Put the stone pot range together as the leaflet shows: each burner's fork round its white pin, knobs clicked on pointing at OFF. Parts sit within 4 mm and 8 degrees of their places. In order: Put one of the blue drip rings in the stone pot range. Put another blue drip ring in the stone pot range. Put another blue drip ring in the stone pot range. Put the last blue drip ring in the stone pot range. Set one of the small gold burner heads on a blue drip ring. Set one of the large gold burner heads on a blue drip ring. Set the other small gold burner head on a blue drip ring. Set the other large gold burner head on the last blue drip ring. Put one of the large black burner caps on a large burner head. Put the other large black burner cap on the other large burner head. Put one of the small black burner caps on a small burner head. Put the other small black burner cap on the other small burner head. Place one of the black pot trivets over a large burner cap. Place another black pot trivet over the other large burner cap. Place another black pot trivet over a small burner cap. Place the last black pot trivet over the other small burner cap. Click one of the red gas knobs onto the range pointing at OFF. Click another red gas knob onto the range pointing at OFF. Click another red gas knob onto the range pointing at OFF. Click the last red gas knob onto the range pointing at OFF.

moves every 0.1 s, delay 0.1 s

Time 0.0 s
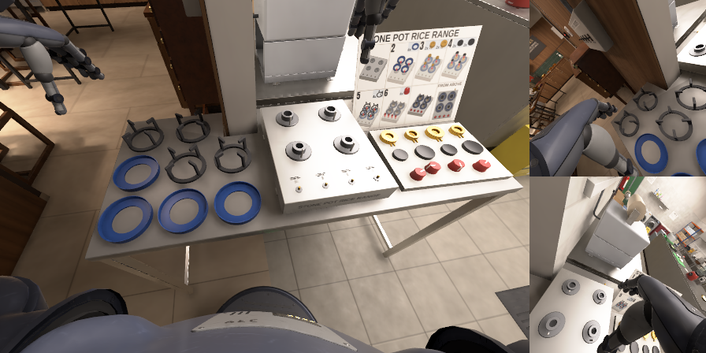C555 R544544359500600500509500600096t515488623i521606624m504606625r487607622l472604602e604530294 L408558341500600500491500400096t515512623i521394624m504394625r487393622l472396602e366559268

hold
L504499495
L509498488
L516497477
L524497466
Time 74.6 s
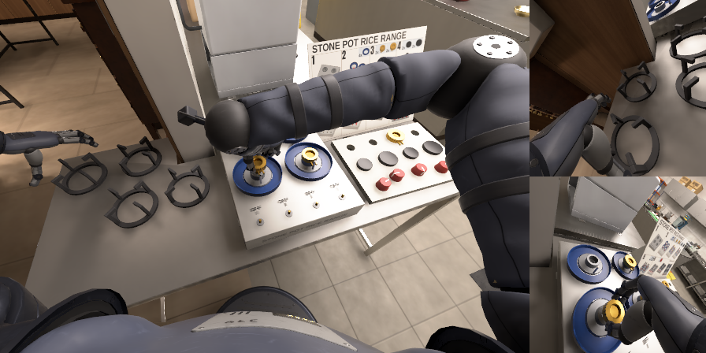C555 R494599330500600500542500591036t515520624i525570626m506571626r490542556l478542551e563536311 L361615339501600500447501415096t515535607i521371608m504371609r488370606l469376584e361549245

R500505499
R500507499
R500509500
R500509500
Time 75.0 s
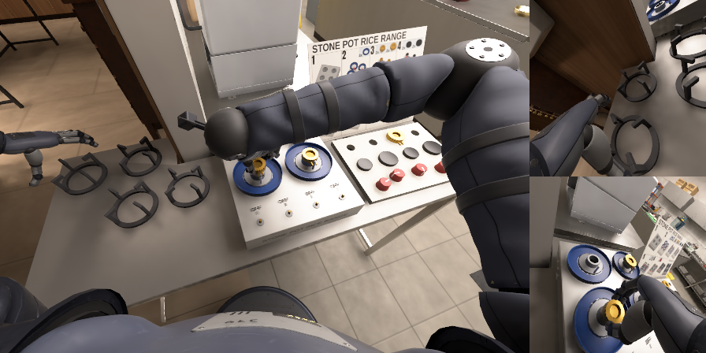C555 R494601330500600502543498590036t515520624i525570626m506571626r490542556l478542551e562538312 L361615339501600500447501415096t515535607i521371608m504371609r488370606l469376584e361549245

R500508500
R500505500
hold
hold
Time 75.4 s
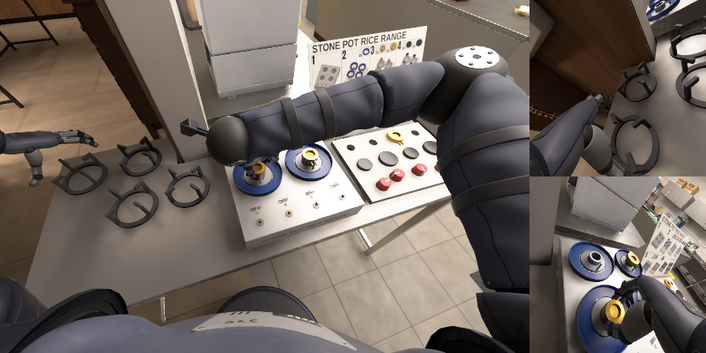C555 R494604330500600502543498590036t515520624i525570625m506571626r490542556l478542551e562540312 L361615339501600500447501415096t515535607i521371608m504371609r488370606l469376584e361549245

Rt501517497i498491498m500491497r500501500
R501500500t500506499i499497499m500497499r500501500
Rt500499500i500501500m500501500r500499500
Rt500498500i500502500m500502500r500499500
Rt500497500i500503500m500503500
R500499500t500496500i500504500m500504500
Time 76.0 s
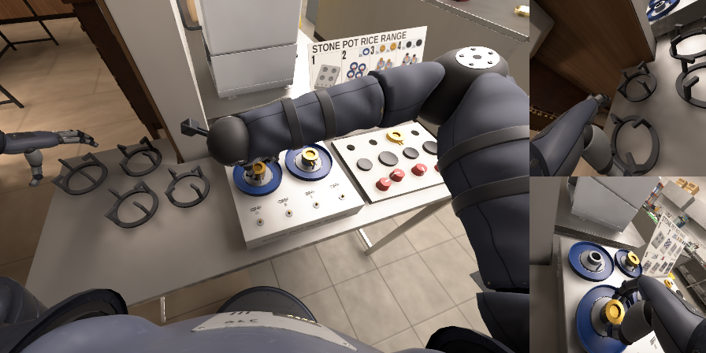C555 R494604330500600502543498590040t515518624i525573626m506573626r490542556l478542551e562540312 L361615339501600500447501415096t515535607i521371608m504371609r488370606l469376584e361549245

R500492500t500489500i500513500m500512500r500500503l500498504
R502486500500499500500t500486500i500516500m500516500r500499504l500499503
R509483503500497500500t500490500i499513500r500499507l501498506
R519485507500495500500l501500503
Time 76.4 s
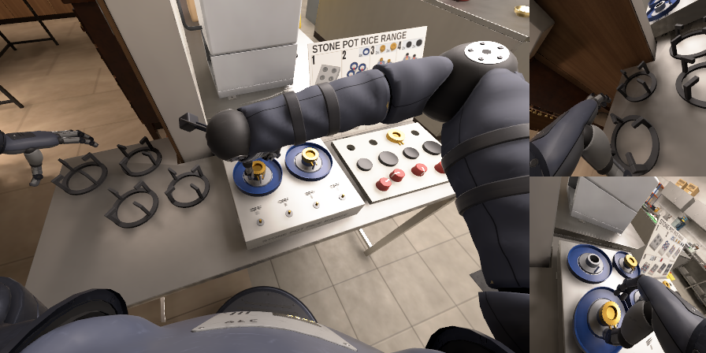C555 R495601330500600502542498591066t515506624i524587626m506587626r490541559l478541554e563538312 L361615339501600500447501415096t515535607i521371608m504371609r488370606l469376584e361549245

R532489513500491500500r500499504l500500503
R542494518499488500500r500500502l500500502e553493486
R548498520499486500500r500500502e559495480
R549501520500486500500
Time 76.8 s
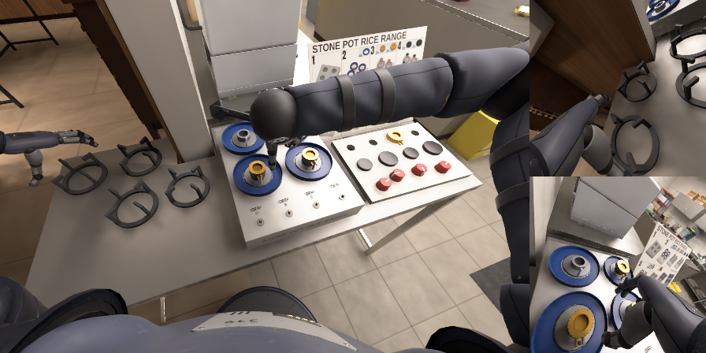C555 R509597337500600501528499596072t515503624i524590626m506591626r490540564l478540558e579535308 L361615339501600500447501415096t515535607i521371608m504371609r488370606l469376584e361549245

R549502520500486500500l500500501
R549504521500485500500
R549505521500485500500e547507467
R549505520500485500500l501499501e540506467
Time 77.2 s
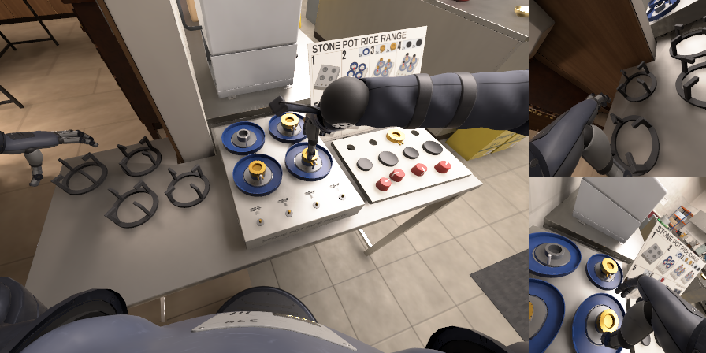C555 R530598346500600501506499600072t515503624i524590626m506591626r490541566l478540559e603537296 L361615339501600500447501415096t515535607i521371608m504371609r488370606l469376584e361549245

R548505520500485500500e535509468
R548506520500485500500e529509470
R549506521500485500500e523506473
R549505521500485500500
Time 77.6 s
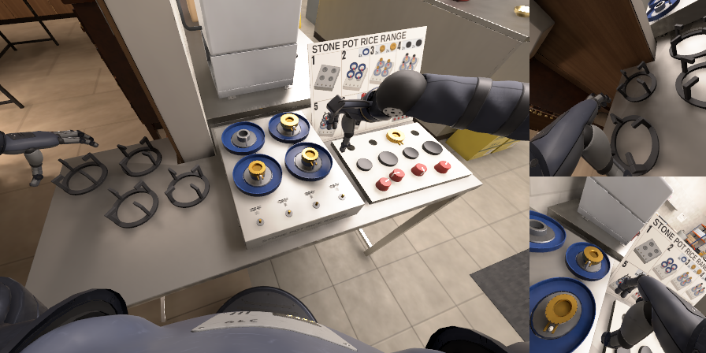C555 R551600355499600500484499599072t515503624i524590626m506591626r490541566l479539560e618540283 L361615339501600500447501415096t515535607i521371608m504371609r488370606l469376584e361549245

R548505521500485500500
R548506520500485500500
R548507520500485500500
R548507520501485499500
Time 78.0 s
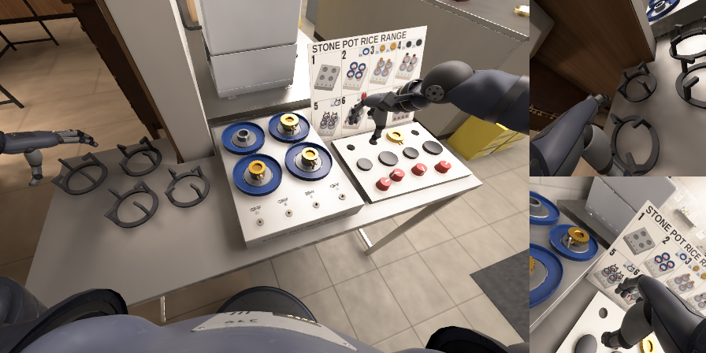C555 R572603364499600500462500593072t515503624i524590626m506591626r490541566l479539560e624543275 L361614339501600500447501415096t515535607i521371608m504371609r488370606l469376584e361549245

R548509520501485499500
R548511520500485499500
R547513520500485499500
R546514520500485499500
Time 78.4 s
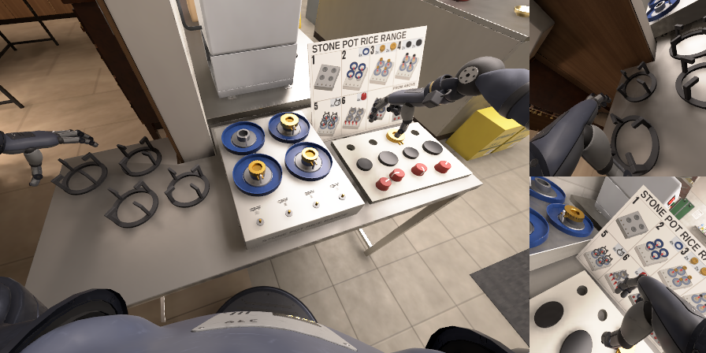C555 R593607372500600500443500582072t515503624i524590626m506591626r490541566l479539560e624550276 L361614339501600500447501415096t515535607i521371608m504371609r488370606l469376584e361549245

R540517518500486500500e477514527
R533519515501488500500
R524519510501491499500
R514519505500494499500
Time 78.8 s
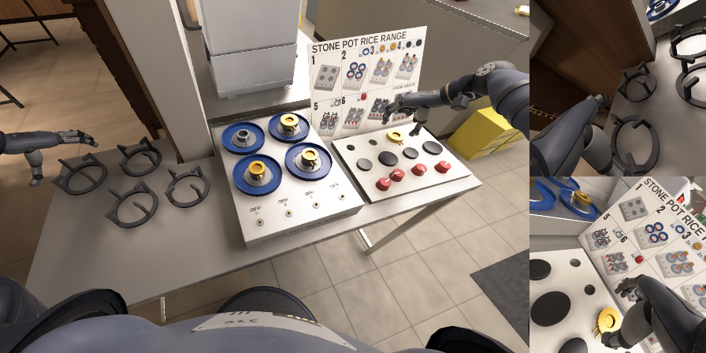C555 R609615379499600500428499570072t515503624i524590626m506591626r490541566l479539560e615557287 L361615339501600500447501415096t515535607i521371608m504371609r488370606l469376584e361549245

R507512502
hold
hold
hold
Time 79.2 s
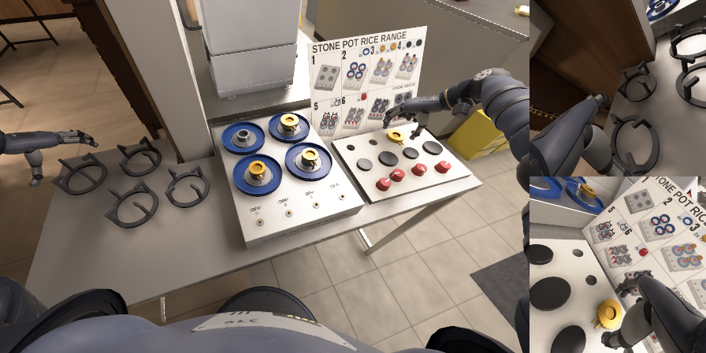C555 R612619380500600500426500567072t515503624i524590626m506591626r490541566l479539560e608560293 L361615339501600500447501415096t515535607i521371608m504371609r488370606l469376584e361549245

hold
hold
R500506500t500507500i500495500m500494500
R500512500501500499500t500512500i500489500m500488500
R500513500t500512500m500488500
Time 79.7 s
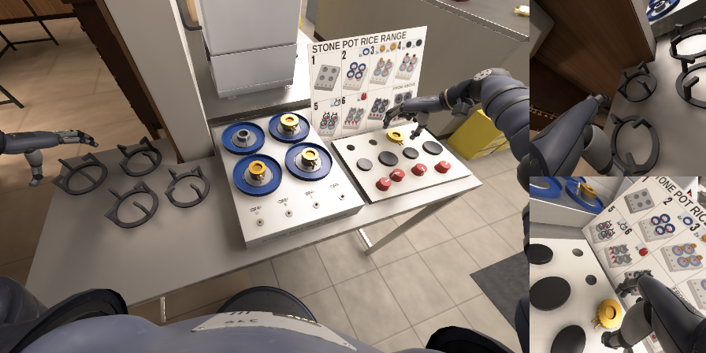C555 R612620380500600500426500567070t515505624i524589626m506590626r490541566l479539560e608561293 L361615339501600500447501415096t515535607i521371608m504371609r488370606l469376584e361549245

R500510500t500511500i500489500m500488500
R500505501t500501500i500501500m500500499
R499503500t501509499i500498499m500497498r500500499l500500498
Rt502518497i499494499m500494498r500500497l500500497
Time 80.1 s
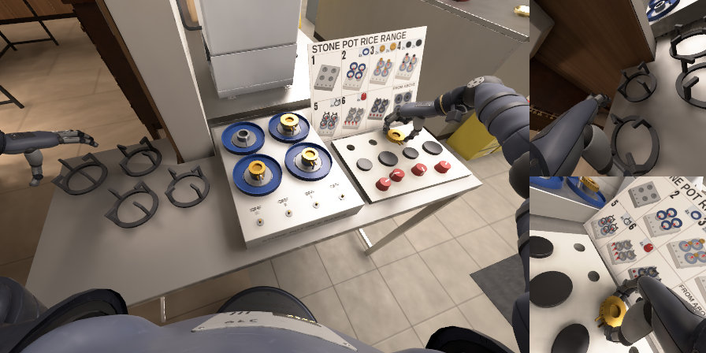C555 R612623381501600501426500567051t514513625i524579626m506578626r490541566l479539560e607563293 L361615339501600500447501415096t515535607i521371608m504371609r488370606l469376584e361549245

Rt502522496i499491499m500491498l501500497
R500501500i499491499r500500497l501500497
Rt502523496i499487499m500487498r500500497
Rt502522496l500500498
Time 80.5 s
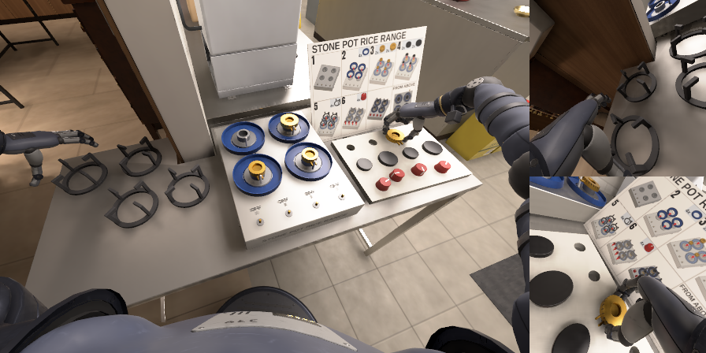C555 R612624381501600501426500567048t515516624i524580625m506579625r490540563l479539556e607563293 L361615339501600500447501415096t515535607i521371608m504371609r488370606l469376584e361549245

Rr500500497l500500498
R500499500
R500495500t502523495i499488498m500489497r499500497l500501498
R500489500
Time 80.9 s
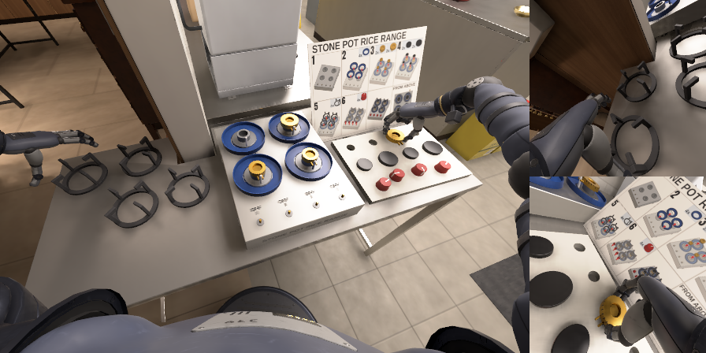C555 R612624381501600501426500567048t515515624i524579626m506578625r491540559l479539554e608563293 L361615339501600500447501415096t515535607i521371608m504371609r488370606l469376584e361549245

R498481500
R490475498r500501499l500501499
R480473495
R466476491e521483482
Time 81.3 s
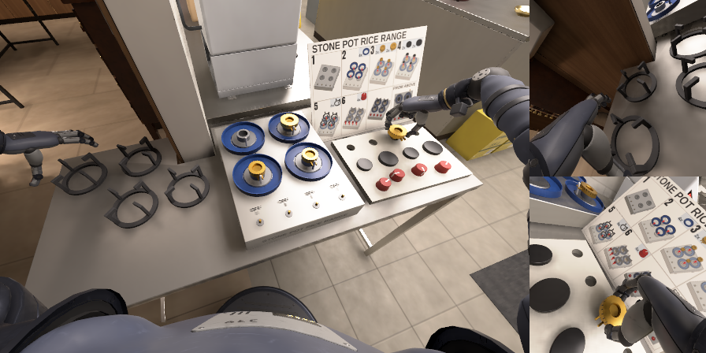C555 R610617380501600500426500567048t515515624i524578626m506578625r490540558l478540552e611560291 L361615339501600500447501415096t515535607i521371608m504371609r488370606l469376584e361549245

R455479489r500501499l500501499e518483482
R449483487500499501500e512487489
R448484487e508487493
R447486488r500502499
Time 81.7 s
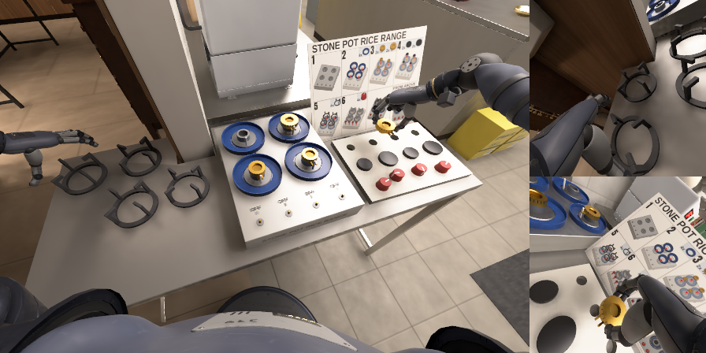C555 R592609376501600501425500567048t515515624i524578626m506578625r490542556l478542551e618553284 L361615339501600500447501415096t515535607i521371608m504371609r488370606l469376584e361549245

R447488488
R447489488499499500500
R447489488e493487507
R447489488
